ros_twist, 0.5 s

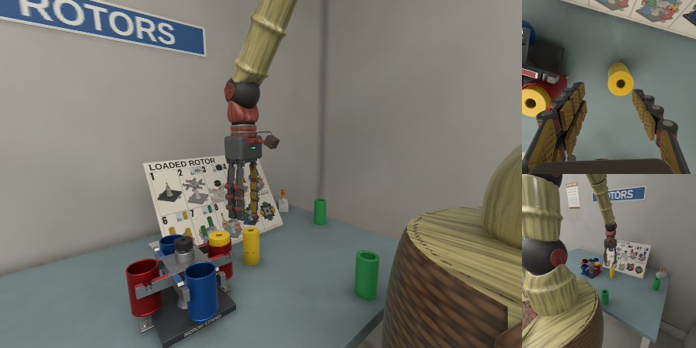R 498 213 160, 0 1 -100, 58 -82 -1, 62. Base. Camera -45 396 349, 91 -38 -18, -39 -92 -2

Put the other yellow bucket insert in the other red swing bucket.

twist: {linear: {x: 0.019, y: -0.023, z: -0.037}, angular: {x: 0.00, y: 0.00, z: 0.00}}
gripper: {position: 0.062}
cmd_vel: {linear: {x: 0.000, y: 0.000}, angular: {z: 0.000}}
